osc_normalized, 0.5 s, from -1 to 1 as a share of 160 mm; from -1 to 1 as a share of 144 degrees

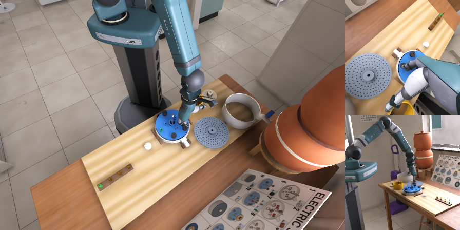R 342 438 122, -44 41 -80, 58 -55 -60, 96, tips 15 -12 123, 24 105 125, 5 111 126. Base. Camera 733 418 748, -51 -10 -86, -23 97 2

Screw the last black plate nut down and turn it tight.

[-0.276, -0.327, 0.015, -0.001, 0.000, 0.402, -1.00, 0.000, 0.000, 0.000, 0.000, 0.000, 0.000, 0.016, -0.015, -0.009, 0.000, 0.000, 0.000]
